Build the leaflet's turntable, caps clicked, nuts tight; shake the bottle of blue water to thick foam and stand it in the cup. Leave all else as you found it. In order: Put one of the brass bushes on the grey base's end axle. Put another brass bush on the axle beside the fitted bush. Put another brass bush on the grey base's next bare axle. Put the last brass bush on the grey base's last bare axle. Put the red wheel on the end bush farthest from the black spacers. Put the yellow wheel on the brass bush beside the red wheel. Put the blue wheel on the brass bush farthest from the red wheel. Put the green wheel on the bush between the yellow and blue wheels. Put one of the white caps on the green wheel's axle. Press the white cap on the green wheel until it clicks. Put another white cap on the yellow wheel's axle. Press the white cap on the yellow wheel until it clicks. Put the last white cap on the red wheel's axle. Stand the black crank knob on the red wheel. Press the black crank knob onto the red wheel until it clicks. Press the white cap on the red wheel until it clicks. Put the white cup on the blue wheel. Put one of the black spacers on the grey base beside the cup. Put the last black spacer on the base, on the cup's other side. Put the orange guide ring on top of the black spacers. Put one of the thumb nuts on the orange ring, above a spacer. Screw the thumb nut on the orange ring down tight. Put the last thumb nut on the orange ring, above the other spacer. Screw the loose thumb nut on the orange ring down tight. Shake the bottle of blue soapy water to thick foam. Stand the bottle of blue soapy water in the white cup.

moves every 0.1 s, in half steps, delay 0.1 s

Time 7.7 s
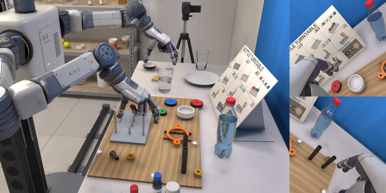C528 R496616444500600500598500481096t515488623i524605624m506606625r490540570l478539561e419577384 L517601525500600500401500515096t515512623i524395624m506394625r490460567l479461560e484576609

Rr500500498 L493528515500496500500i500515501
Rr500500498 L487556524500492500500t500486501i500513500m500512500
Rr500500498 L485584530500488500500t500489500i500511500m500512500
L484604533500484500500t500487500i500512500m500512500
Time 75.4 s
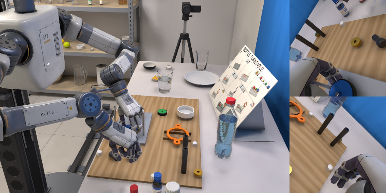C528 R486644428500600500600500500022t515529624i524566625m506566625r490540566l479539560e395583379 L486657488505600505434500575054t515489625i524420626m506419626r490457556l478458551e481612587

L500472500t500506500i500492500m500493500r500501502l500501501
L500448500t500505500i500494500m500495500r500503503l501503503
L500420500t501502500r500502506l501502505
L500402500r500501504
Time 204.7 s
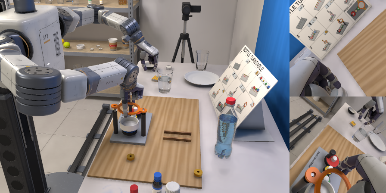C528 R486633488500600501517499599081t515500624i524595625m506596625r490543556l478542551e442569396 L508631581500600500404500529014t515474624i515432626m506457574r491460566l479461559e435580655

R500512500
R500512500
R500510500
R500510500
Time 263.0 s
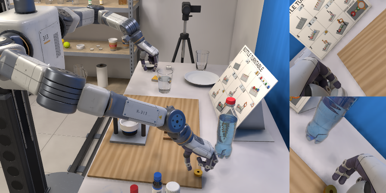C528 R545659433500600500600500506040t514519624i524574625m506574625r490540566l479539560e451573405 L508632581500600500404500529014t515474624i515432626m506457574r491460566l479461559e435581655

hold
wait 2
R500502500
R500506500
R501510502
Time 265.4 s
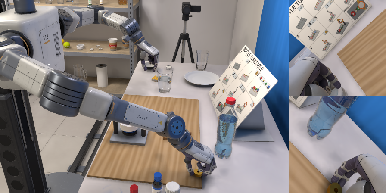C528 R546663433500600500600500506025t515526624i524566625m506567625r490540566l479539560e453576406 L508631581500600500404500529014t515474624i515432626m506457574r491460566l479461559e435581655

Rt500499500i500501500m500496500
Rt501506498i499497499m500499499l500500499
Rt502514496i499494498m500497498r500500497l500500497
Rl501500497
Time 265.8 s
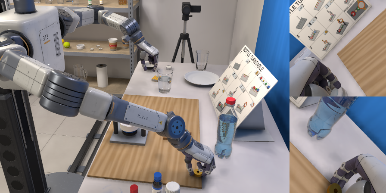C528 R546663433500600500600500506024t515526625i524565626m506564625r490540566l479539560e453576406 L508631581500600500404500529014t515474624i515432626m506457574r491460566l479461559e435581655

R498486501t501512497m500496498r500500497
R497460502i499493498m500495498r500500497l501501497
R485434513500492500500
R460420531500478500500t501512497r500500497e469450470
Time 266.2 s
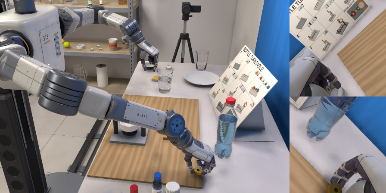C528 R545660433500600500600500506022t515528624i524564625m506565624r490540562l479539556e452575405 L508632581500600500404500529014t515474624i515432626m506457574r491460566l479461559e435581655

R435424551500462500500r500500497l500500498e456450462
R414436569501448502500t501514497i499492498m499494498l500500498e449464460
R399448579501438502500t502516496i498491498m499493498r500501497l500500498e448476461
R393454584501434502500l500501498e451484466
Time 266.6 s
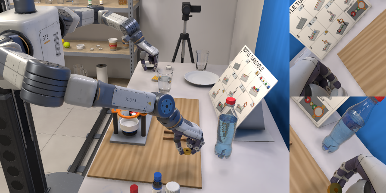C528 R534645442501600500596499529021t515528624i524564625m506565624r490540559l479540553e444566398 L508631581500600500404500529014t515474624i515432626m506457574r491460566l479461559e435581655

R395454584500436500500t502516495i498490497m500492497e459488473
R394456585501436502500r500501499e469496480
R395456584501436502500e474494484
R394456585501434502500r499501499l500501499
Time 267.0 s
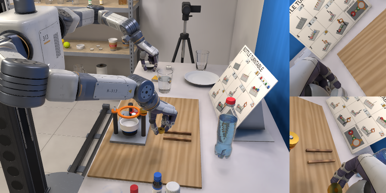C528 R512636459501600500573500568021t514528624i524564626m506565625r490541557l479541552e435563392 L508631581500600500404500529014t515474624i515432626m506457574r491460566l479461559e435581655

R397456583501436502500
R399458582501438502500
R406464574501444502500i499491497r500502499e510490507
R414472569501448502500
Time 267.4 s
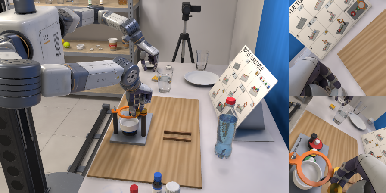C528 R491627476501600500537500593021t514528624i524564626m506564625r490542556l478542551e433562391 L508631581500600500404500529014t515474624i515432626m506457574r491460566l479461559e435581655

R428484558501458502500
R440502550501470502500
R457518533501482502500
R475528520
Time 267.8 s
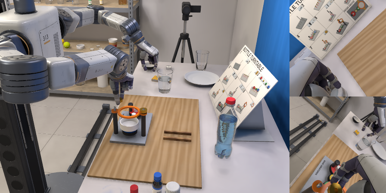C528 R476624488500600500508500600021t514528624i524563625m506564625r490543555l478542551e437561393 L508631581500600500404500529014t515474624i515432626m506457574r491460566l479461559e435581655

R489526508
hold
R500504500
hold
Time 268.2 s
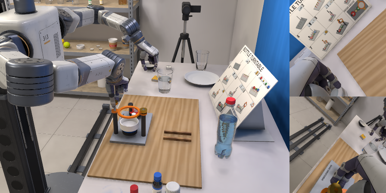C528 R472628490500600501504499600021t514528624i524563625m506564625r490543555l478542551e438563394 L508631581500600500404500529014t515474624i515432626m506457574r491460566l479461559e435581655

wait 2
R500502497
R500504497
R500506497
R499510498
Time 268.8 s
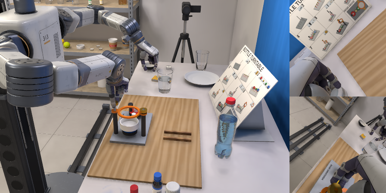C528 R473629490500600501505499600021t514528624i524563625m506564625r490543555l478542551e438563394 L508631581500600500404500529014t515474624i515432626m506457574r491460566l479461559e435581655

R500512500e502494503
R500512500e505496507
R500510500e503502500
R500510500
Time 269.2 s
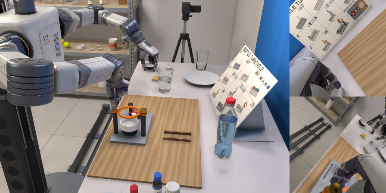C528 R473631490500600501505499600021t514528624i524564625m506564624r490543555l478542551e439563395 L508632581500600500404500528014t515474624i515432626m506457574r491460566l479461559e435581655

R500510500
R500512500
R500506500
hold
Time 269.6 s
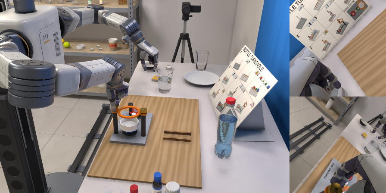C528 R472633490500600501505499600021t515529624i524563625m506565625r490543555l478542551e439564395 L508632581500600500404500529014t515474624i515432626m506457574r491460566l479461559e435580655

hold
R499502498498526501500t503522493i498488496m500489496
R499502498498554501500t503524492i498487496
R499502498500568500500
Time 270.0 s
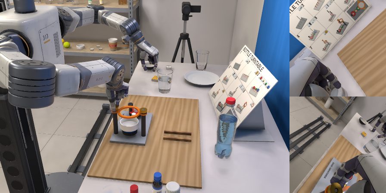C528 R472633490500600500510500599020t514529624i524563625m506565625r490543555l478542551e439564394 L508632581500600500404500529014t515474624i515432626m506457574r491460566l479461559e435580655

R499502498500570500500m499488496e488500494
R499502498500568500500
R499502498500572500500
R499502498500580500500
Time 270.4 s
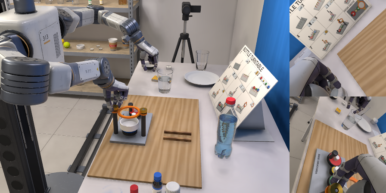C528 R472633490500600500554500584020t513530624i525563625m506565625r490543555l478542551e436563393 L508632581500600500404500528014t515474624i515432626m506457574r491460566l479461559e435581655

R500502500500588500500
R500502500498600501500e571524552
R500502500498614501500
R500502500497622500500e608526607
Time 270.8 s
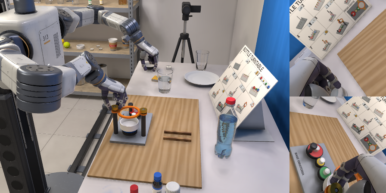C528 R472633490500600501592500538020t514530624i525563625m506565625r490543555l478542551e444569398 L508631581500600500404500528014t515474624i515432626m506457574r491460566l479461559e435581655

R500502500499622498500
R500502500498622501500t505523492m499487495e584500625 Le500500500
R500502500498622501500e568442626
R500502500497614502500e546412610
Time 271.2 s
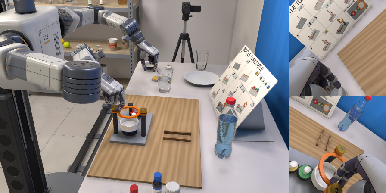C528 R473633491500600502589500455020t514529624i525563625m506565625r490543555l478542551e463573420 L508632581500600500404500528014t515474624i515432626m506457574r491460566l479461559e435581655

R498502501498596501500e524416586
R498502501498566501500e511444556
R499502498498532501500
R500502500501510502500
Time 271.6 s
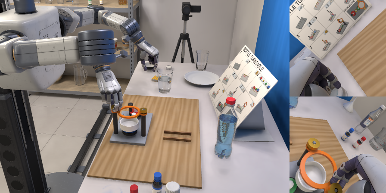C528 R473633490501600500543499410019t516529624i525563625m505564625r490543555l478542551e470557438 L508632581500600500404500529014t515474624i515432626m506457574r491460566l479461559e435581655

hold
hold
R498502501500496500500t501514496i498493498m500494498
R498502501500486500500t500501500i500499500m500499500
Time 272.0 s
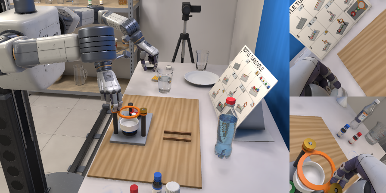C528 R473633490500600500538500408019t516529624i525563625m505564625r490543555l478542551e470557439 L508631581500600500404500529014t515474624i515432626m506457574r491460566l479461559e435581655

R499502498500458500500t500498500i500502500m500502500
R499502498501428502500t500496500i500503500m500504500e484478470
R499502498501400502500t499494500i500508500m500507500r500499502l500499501
R502498499500384500500i499508500r500498504l500498504e457464422
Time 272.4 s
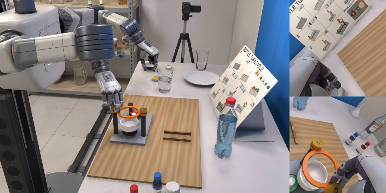C528 R473634490500600500562500421025t516526624i525566626m505566625r490543555l478542551e468554436 L508632581500600500404500529014t515474624i515432626m506457574r491460566l479461559e435581655

R499498498502376499500t499497500i499505500m501503500r500498507l501498506
R499498498502376499500i499501500r500500505l500500504e422476384
R499498498500376500500r500500502l501500502
R500498500500376500500r500500502l500500502e405478398
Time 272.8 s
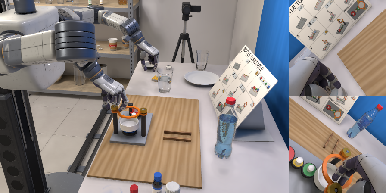C528 R473634490500600500600500492035t515522624i524573626m506571625r490541562l478540556e457549418 L508631581500600500404500529014t515474624i515432626m506457574r491460566l479461559e435581655

R500500500502382499500e417468431
R501500502503390500500r500500502
R501498502503414500500r500500502l500500502e473426517
R504494502504446499500
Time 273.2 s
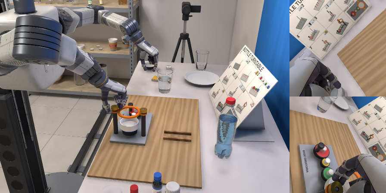C528 R472634490499600499573501568035t515522624i523572626m506571625r490541564l478540558e442541404 L508631581500600500404500528014t515474624i515432626m506457574r491460566l479461559e435581655

R503496500502468499500l501500501
R502500499500476500500r500499501e502468528
R502500499500478500500e502482516
R502500499501478502500r500499501e502496506
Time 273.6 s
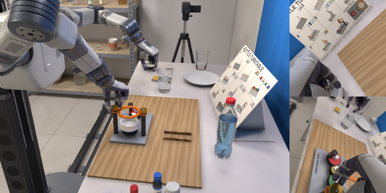C528 R472633490500600500549500587035t515522624i523572626m506571625r490541565l479540559e441530411 L508632581500600500404500528014t515474624i515432626m506457574r491460566l479461559e435581655

R502500499500476500500l500499501e501508494
R501500502500476500500e501528477
R498500501500476500500
R500500500500476500500
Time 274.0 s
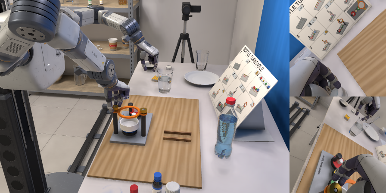C528 R473633490500600500535500594035t515522624i523572626m506571625r490540566l479539560e441532410 L508631581500600500404500529014t515474624i515432626m506457574r491460566l479461559e435581655

R499502498500470500500
R500500500500450500500e505586462
R500500500500432500500
R500500500500418500500e530574501
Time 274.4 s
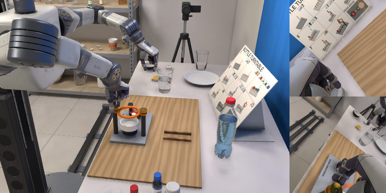C528 R473633490500600500512500599035t515522624i523572626m506571625r490540566l479539560e441547401 L508631581500600500404500529014t515474624i515432626m506457574r491460566l479461559e435581655

R500502500500402500500
R501500502500384500500e565546550
R501500502501376502500e574526573
R501500502501378502500
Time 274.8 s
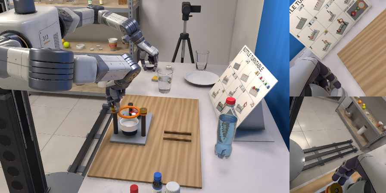C528 R473633490500600500448500585035t515522624i523572626m506571625r490540566l479539560e450560405 L508631581500600500404500528014t515474624i515432626m506457574r491460566l479461559e435581655

R500500500500396500500e557508573
R500500500499420498500
R499502498499454498500
hold
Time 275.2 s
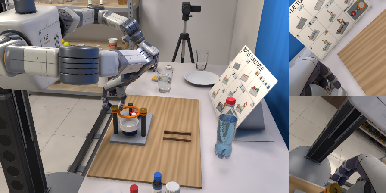C528 R473633490499600501404499528035t515522624i523572626m506571625r490540566l479539560e461562419 L508631581500600500404500529014t515474624i515432626m506457574r491460566l479461559e435581655

hold
hold
hold
Rt500505500i500494500m500495500
hold
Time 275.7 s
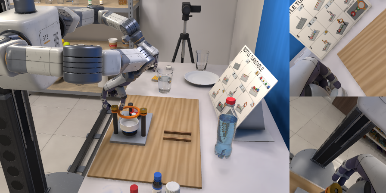C528 R473633490500600500402500521035t515522624i523572626m506571625r490540566l479539560e462563420 L508631581500600500404500529014t515474624i515432626m506457574r491460566l479461559e435581655

R500500500500502500500t500505500i500494500m500495500
R500500500500506500500t500504500i500494500m500495500
R500500500500516500500t500499500i500494500m500495500
R500500500500530500500m500495500e487494482
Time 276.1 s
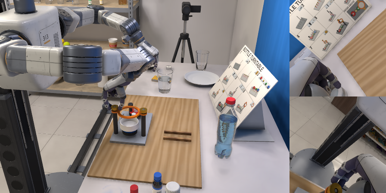C528 R473633490500600500403500523025t515526625i524565626m506565625r490540566l479539560e462563420 L508632581500600500404500529014t515474624i515432626m506457574r491460566l479461559e435581655

R500500500500560500500t500507499i500496499m500498499l500500499
R502500499500590500500t502518495i499494497m499495497r500500497l501500498e452492436
R502500499500608500500t502526492i498488495m499490495l501500497
R502500499500614500500t502519494i498490496m499491496r500500497e432476428
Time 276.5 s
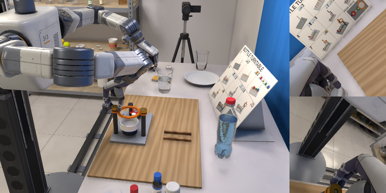C528 R472633490500600500419500559022t515527624i524562626m506564625r490540566l479539559e457562412 L508631581500600500404500529014t515474624i515432626m506457574r491460566l479461559e435581655

R500500500500616500500t502518495i498489497m500489496r500500497l501500497
R500498500502612499500r500500497e438446458
R502498499502582499500t503521493i498488496m500488495r500500497l501500497
R502498499502550499500t504524492i498487495m499487494r500500497
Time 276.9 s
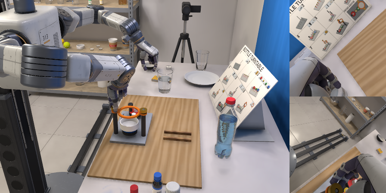C528 R472634490500600500486500599020t514528624i524562625m506564625r490540562l479539556e444555400 L508631581500600500404500529014t515474624i515432626m506457574r491460566l479461559e435581655

R502500499500532500500l500500498e490460507
R502500499500528500500t503517495i498490497m499490496r500501497l500501498
R502498499499526498500t503519495
R502498499499526498500t503517495
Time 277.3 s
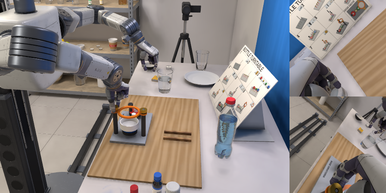C528 R472634490499600501516499599020t515528624i525562625m506564625r491540559l479539553e441546401 L508632581500600500404500528014t515474624i515432626m506457574r491460566l479461559e435581655

R502500499500526500500r499501499l500501499
R502500499500528500500t502520494i497488496m500489496e504428551
R499500498498528501500t502517495i497490496m500491496r499501499e504440544
R497500500498530501500t501517495r500502499l500501499e498492504
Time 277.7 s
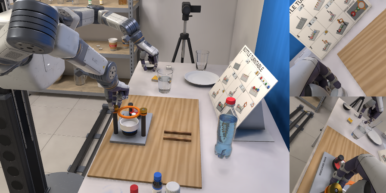C528 R473634490500600501534499594020t516528624i524562626m506564625r490541557l479541552e441534408 L508631581500600500404500529014t515474624i515432626m506457574r491460566l479461559e435581655

R499500498500532500500t502520494i498488496m500489496
R500500497500536500500t503518495i499490497m500491496
R500500497500538500500t504520494i499489497m500489496
R502500499500538500500t504522492i498487495m499487494
